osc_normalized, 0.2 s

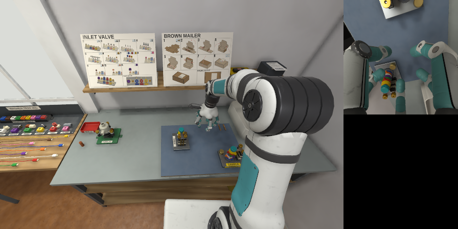R 563 0 246, 0 0 -100, 42 -91 0, 60, tips 0 -38 146, 36 -12 146, 22 31 147, -23 31 147, -37 -11 146. Base. Camera 24 189 857, 71 1 -71, 2 -100 0

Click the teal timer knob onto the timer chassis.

[-0.061, -0.210, 0.083, 0.000, 0.000, 0.000, 0.23, 0.000, 0.000, 0.000, 0.000, 0.000, 0.000, 0.000, 0.000, 0.000, 0.000, 0.000, 0.000, 0.000, 0.000, 0.000, 0.000, 0.000, 0.000]
